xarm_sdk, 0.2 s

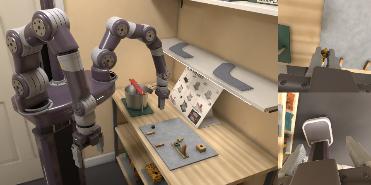R 319 -144 259, 0 0 -100, 0 -100 0, 94. L 198 521 132, 1 1 -100, 86 -52 0, 17. Base. Camera 894 -563 882, -56 69 -45, 78 63 1
right.set_servo_cartesian([318.6, -144.0, 259.0, 179.9, 0.1, 0.0])
right.set_gripper_position(850)
left.set_servo_cartesian([198.0, 521.1, 131.7, 179.8, -0.5, 58.9])
left.set_gripper_position(151)
base.move(0.0, 0.0, 0.0)

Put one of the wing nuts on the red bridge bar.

right.set_servo_cartesian([318.4, -144.0, 259.3, 180.0, 0.1, 0.0])
left.set_servo_cartesian([163.3, 525.4, 154.6, 180.3, 0.1, 79.9])
left.set_gripper_position(0)
base.move(-0.2, 0.0, 0.0)
